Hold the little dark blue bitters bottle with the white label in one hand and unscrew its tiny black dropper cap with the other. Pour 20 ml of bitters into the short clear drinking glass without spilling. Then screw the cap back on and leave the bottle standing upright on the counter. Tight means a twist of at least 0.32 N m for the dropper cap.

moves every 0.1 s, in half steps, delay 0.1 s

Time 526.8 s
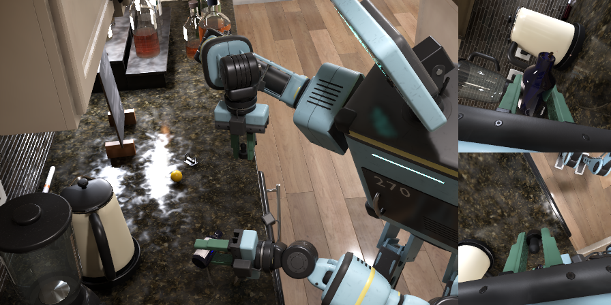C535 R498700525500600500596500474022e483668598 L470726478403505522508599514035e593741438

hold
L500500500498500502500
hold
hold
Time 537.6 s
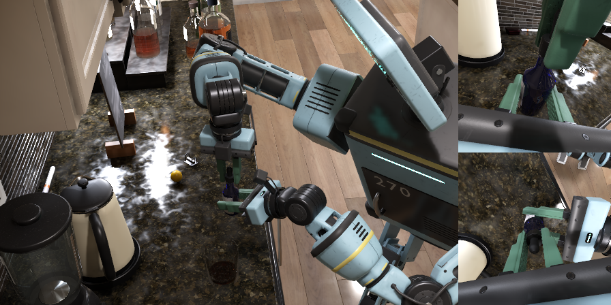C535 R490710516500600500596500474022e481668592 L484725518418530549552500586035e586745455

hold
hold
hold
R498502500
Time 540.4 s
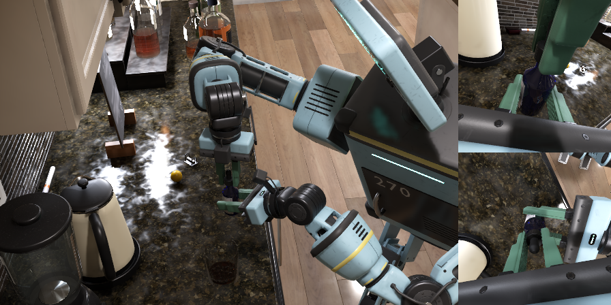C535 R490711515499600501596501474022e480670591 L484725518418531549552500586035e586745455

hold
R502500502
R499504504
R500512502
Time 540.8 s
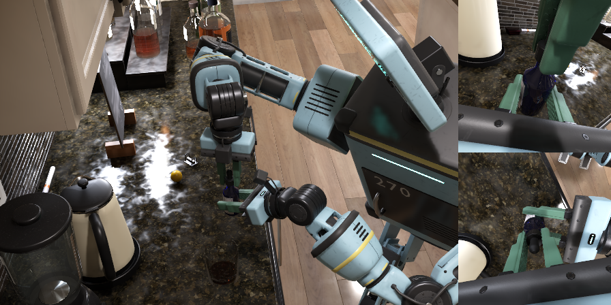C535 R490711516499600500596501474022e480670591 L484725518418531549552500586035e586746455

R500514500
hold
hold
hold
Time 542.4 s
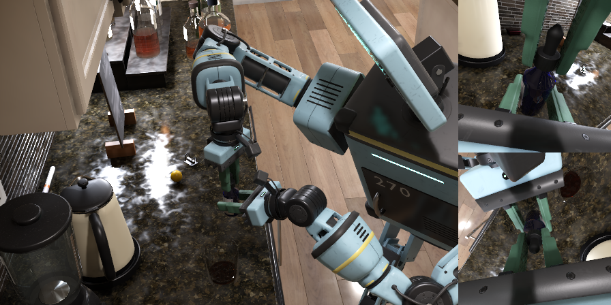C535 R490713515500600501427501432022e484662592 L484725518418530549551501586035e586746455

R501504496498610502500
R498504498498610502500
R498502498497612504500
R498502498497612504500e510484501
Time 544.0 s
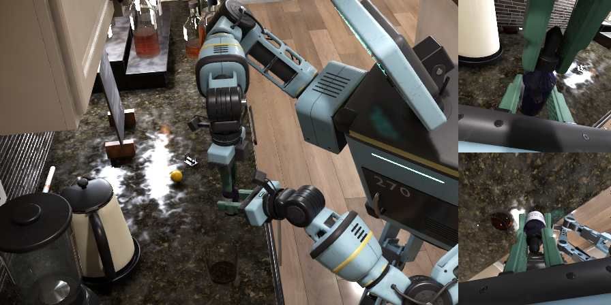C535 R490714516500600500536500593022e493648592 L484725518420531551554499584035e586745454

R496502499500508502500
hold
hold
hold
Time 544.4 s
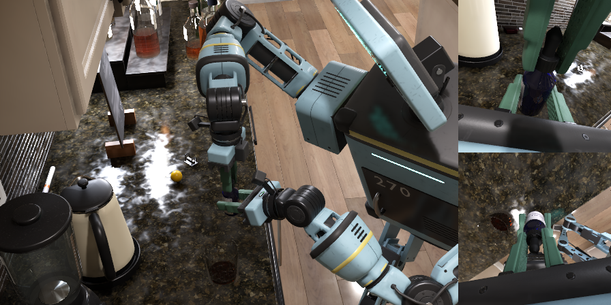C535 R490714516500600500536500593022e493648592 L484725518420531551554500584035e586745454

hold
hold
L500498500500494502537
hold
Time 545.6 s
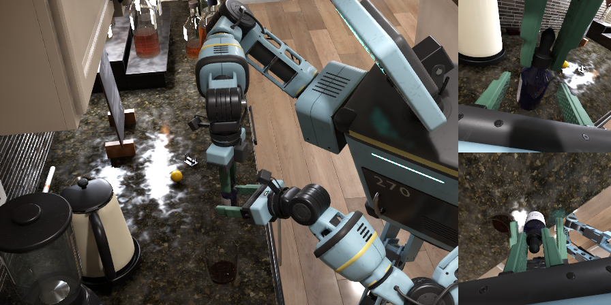C535 R489714516499600500539500592022e493648592 L487724516418530549551500586072e587746454

R465520533 L569464458492502487500
R446530549 L558462466487502478500
R439536558 L542462474482500471500
R434534561502500500500e486562553 L536462477481500467500
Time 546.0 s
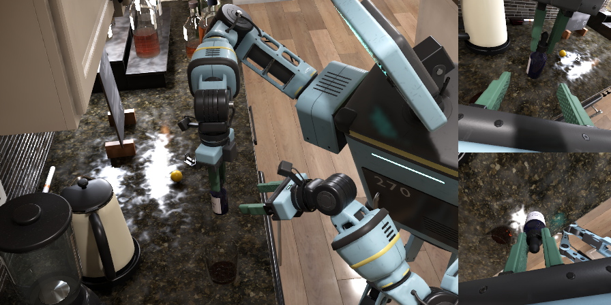C535 R479720525499600500539501592022e491656601 L501715507424546546552500586072e588738442

R434532563 L535462479480502469500
R434524565 L524476487487502480500
R432514565 L509490495495500491500
R432510565
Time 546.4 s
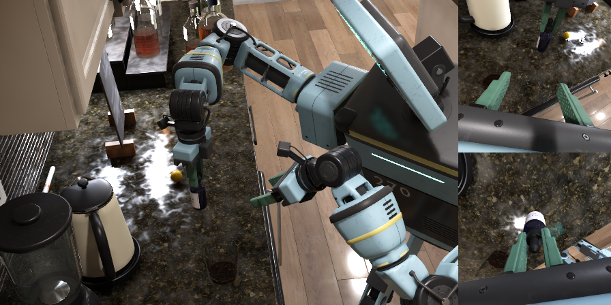C535 R465725538499600500539500592022e489670611 L506710505433561541552500585072e583727440

R432512565
R443532554
R456554540502500498500
R472558526e494560511
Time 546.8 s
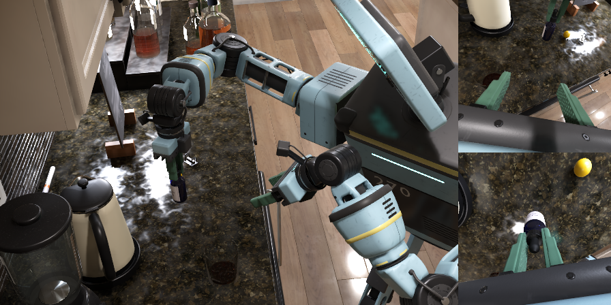C535 R452732549500600500539500592022e489682617 L506710505433561541552500585072e583727440

R484548516e497552510
R491534507
R495518503500500502500
R498508502
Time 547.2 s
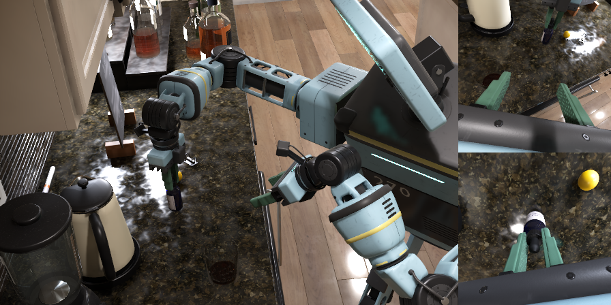C535 R450740552499600501539500592022e488690618 L506710505433561541552500585072e583727440

hold
hold
hold
R500502500500500500528
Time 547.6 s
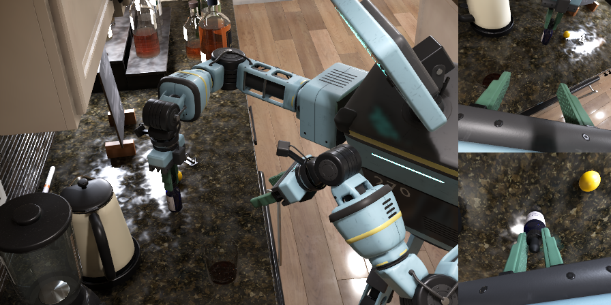C535 R450740552499600500539500592022e488691618 L506710505433561541552500585072e583727440

hold
hold
hold
R502494500
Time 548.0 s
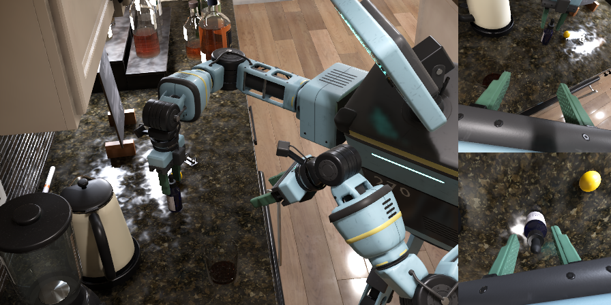C535 R450740552499600500539500592050e488692618 L506710505433561541552500585072e583727440

R500472500
R502450500
R508440501499500508500
R516446500497500518500
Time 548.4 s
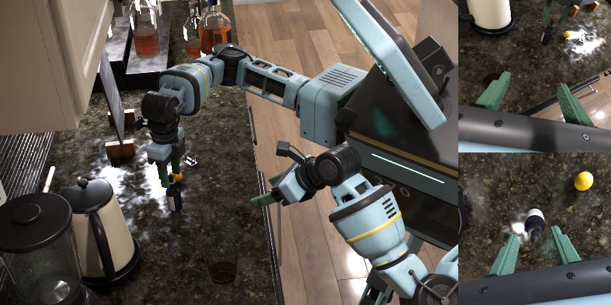C535 R450731552497600500539501592050e489689619 L506710504433561541552500585072e583727440

R522464499497498522500e494594501
R522480501497500522500e495594493
R521488507497502522500e503576496
R525484506496500526500e508556501
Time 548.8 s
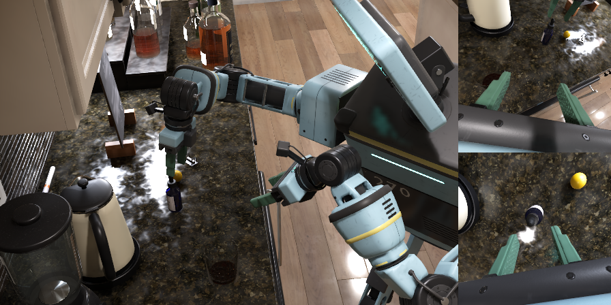C535 R454726552483598497538509592050e488704618 L506710505433561541552500585072e583727440

R529480506496500530500e513536508
R529480506495502532500e516518513
R525482506496502528500e516512516
R514490502498500516500
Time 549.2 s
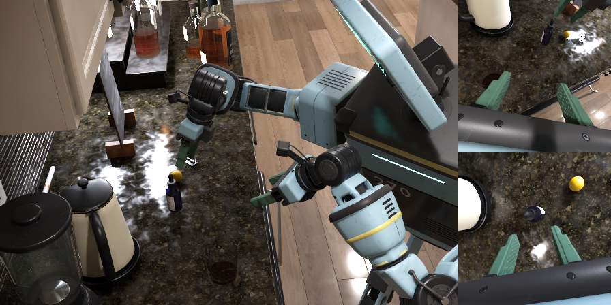C535 R461721554459591494535522591050e491713621 L506710505433561541552500585072e583727440

hold
hold
R500500500
hold
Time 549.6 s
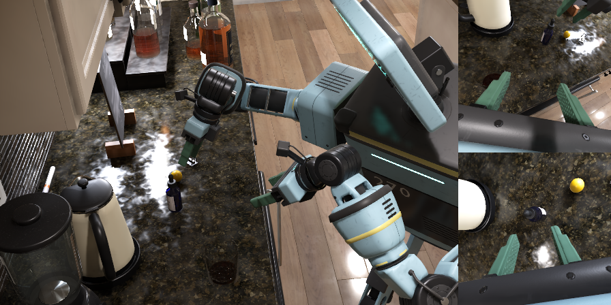C535 R461721554457590493534523591050e492714621 L506710505433561541552500585072e583727440

hold
hold
hold
hold
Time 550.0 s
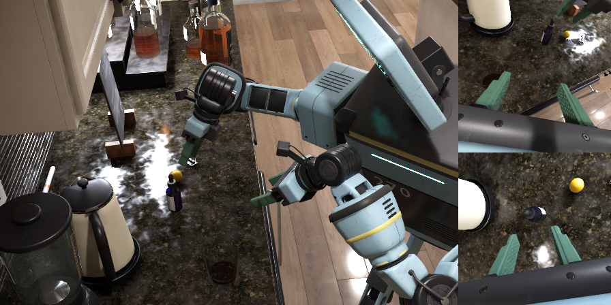C535 R461721554457590493534523591050e492714621 L506710505433561541552500585072e583727440

hold
hold
hold
hold
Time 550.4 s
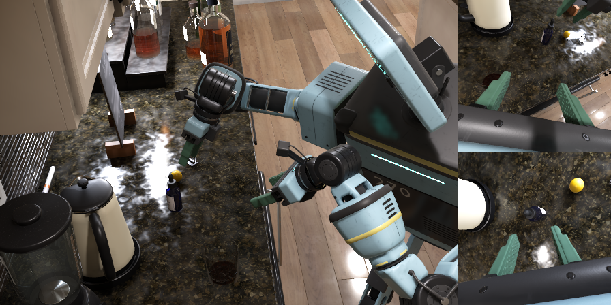C535 R461721554457590493534523591050e492714621 L506710505433561541552500585072e583727440

hold
hold
hold
hold
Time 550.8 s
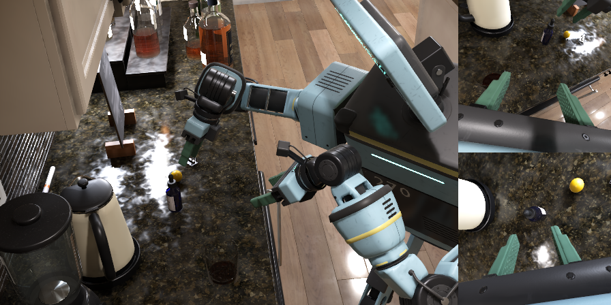C535 R461721554457590493534523591050e492714621 L506710505433561541552500585072e583727440

hold
hold
hold
hold
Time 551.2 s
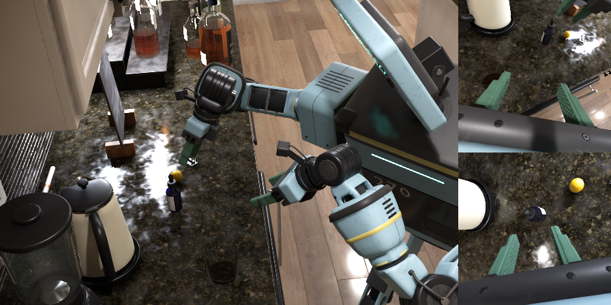C535 R461721554457590493534523591050e492714621 L506710505433561541552500585072e583727440

hold
hold
hold
hold
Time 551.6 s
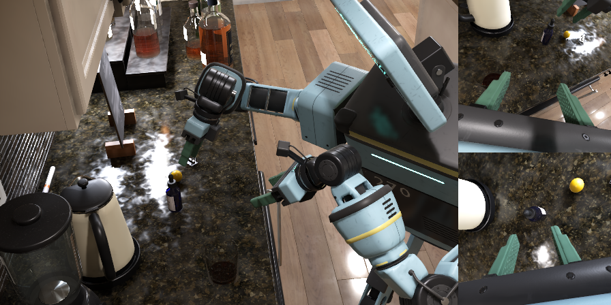C535 R461721554457590493534523591050e492714621 L506710505433561541552500585072e583727440

hold
hold
hold
hold
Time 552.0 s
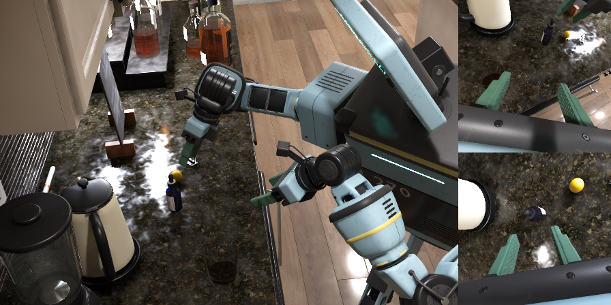C535 R461721554457590493534523591050e492714621 L506710505433561541552500585072e583727440

hold
hold
hold
hold
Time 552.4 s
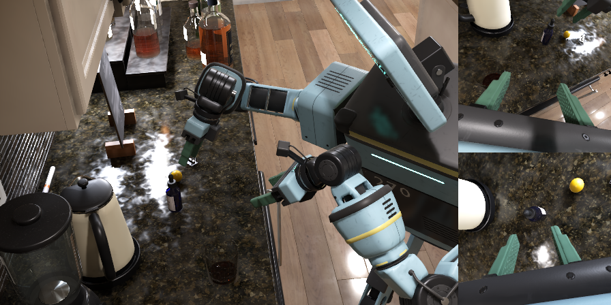C535 R461721554457590493534523591050e492714621 L506710505433561541552500585072e583727440

hold
hold
hold
hold
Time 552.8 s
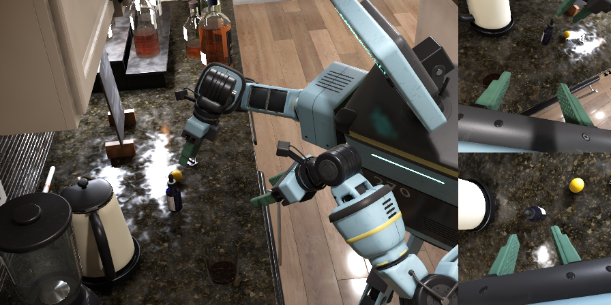C535 R461721554457590493534523591050e492714621 L506710505433561541552500585072e583727440

hold
hold
hold
hold
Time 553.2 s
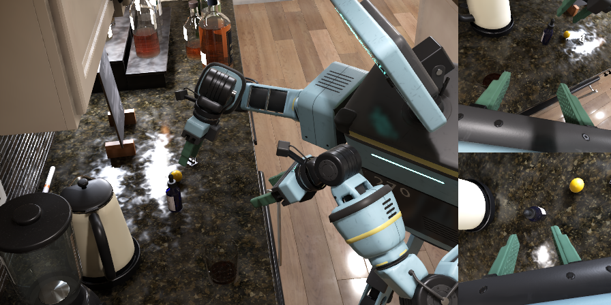C535 R461721554457590493534523591050e492714621 L506710505433561541552500585072e583727440

hold
hold
hold
hold
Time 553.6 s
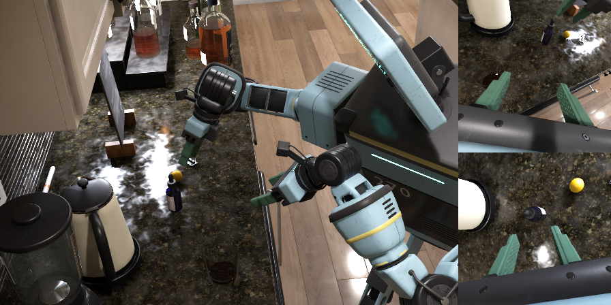C535 R461721554457590493534523591050e492714621 L506710505433561541552500585072e583727440

done
